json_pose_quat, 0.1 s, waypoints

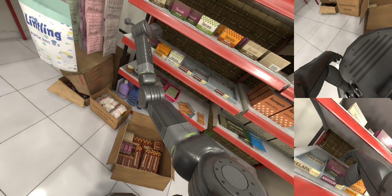R 731 -672 829, 20 -67 -72, 19 -69 69, 59, tips 15 10 124, 24 84 125, 6 84 125, -10 40 66, -22 39 59. L 170 131 304, -35 -13 -93, -91 29 31, 96, tips 15 12 123, 21 -106 124, 4 -106 125, -13 -107 122, -28 -104 102. Base. Head -48 29. Camera 288 -69 1049, 30 -65 -70, -66 -67 34
{"right": {"position": [0.731, -0.672, 0.829], "rotation": [0.370, 0.919, 0.125, 0.059], "gripper": 0.059, "thumb": [0.015, 0.010, 0.124], "index": [0.024, 0.084, 0.125], "middle": [0.006, 0.084, 0.125], "ring": [-0.010, 0.040, 0.066], "little": [-0.022, 0.039, 0.059]}, "left": {"position": [0.170, 0.131, 0.304], "rotation": [0.183, 0.595, -0.780, -0.057], "gripper": 0.096, "thumb": [0.015, 0.012, 0.123], "index": [0.021, -0.106, 0.124], "middle": [0.004, -0.106, 0.125], "ring": [-0.013, -0.107, 0.122], "little": [-0.028, -0.104, 0.102]}, "base": [0.000, 0.000, 0.000], "head": [-0.839, 0.498]}

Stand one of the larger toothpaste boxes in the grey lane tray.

{"right": {"position": [0.726, -0.652, 0.831], "rotation": [0.369, 0.919, 0.125, 0.058], "ring": [-0.010, 0.041, 0.064], "little": [-0.021, 0.039, 0.059]}, "base": [0.000, 0.000, 0.001], "head": [-0.834, 0.501]}
